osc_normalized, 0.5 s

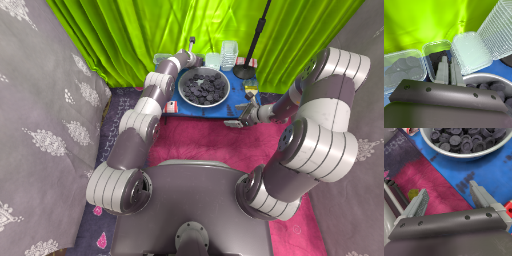R 423 -178 59, 39 56 -73, 83 -55 2, 94. L 778 -13 65, 69 -36 -63, -47 -88 0, 8. Camera 5 2 739, 45 2 -89, 3 -100 0

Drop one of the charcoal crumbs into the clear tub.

[0.000, 0.000, 0.000, 0.000, 0.000, 0.000, -1.00, 0.006, -0.003, -0.008, 0.002, -0.009, -0.001, 0.52]
